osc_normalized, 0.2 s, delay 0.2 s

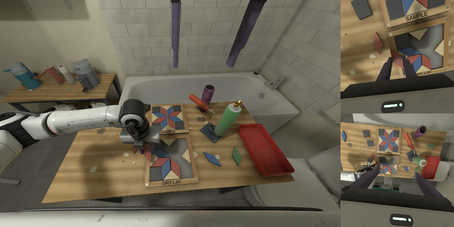R 432 -84 430, 0 0 -100, 0 -100 0, 128. L 344 101 70, -1 1 -100, -3 -100 -1, 37. Base. Head 0 50. Camera 147 0 563, 64 0 -77, 0 -100 0

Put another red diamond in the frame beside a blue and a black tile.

[0.000, 0.000, 0.000, 0.000, 0.000, 0.000, -1.00, 0.075, -0.159, -0.056, -0.003, 0.012, 0.047, 0.50, 0.000, 0.000, 0.000, 0.000, 0.000]
